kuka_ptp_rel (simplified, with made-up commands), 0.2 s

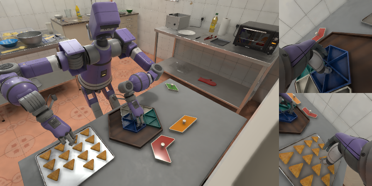R joints 101 97 -76 110 97 -52 -9, 435 -422 1007, 0 0 -100, 94 33 0, 34, tips 15 22 125, 23 71 125, 6 71 125, -10 40 66. L joints 92 14 -82 105 31 -95 85, 489 -62 907, 0 0 -100, -100 -2 0, 48, tips 15 -13 124, 24 -76 126, 7 -76 125, -10 -40 63. Torso joints 434. Base. Camera 949 -449 1602, -58 53 -62, 66 75 2

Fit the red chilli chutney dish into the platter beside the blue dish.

R: PTP_REL {A1 -0.25, A2 -1.25, A3 0.24, A4 0.25, A5 -1.42, A6 0.06, A7 1.87}
L: PTP_REL {A1 0.73, A2 0.11, A3 0.94, A4 0.64, A5 0.96, A6 -1.00, A7 -0.42}
L: GRIP(42.2)
L: SET_thumb({thumb_x 0.0, thumb_y -2.1, thumb_z 0.0})
L: SET_index({index_x 0.4, index_y 2.1, index_z 0.0})
L: SET_middle({middle_x -0.7, middle_y 2.0, middle_z 0.1})
L: SET_ring({ring_x 0.0, ring_y 0.0, ring_z 0.9})
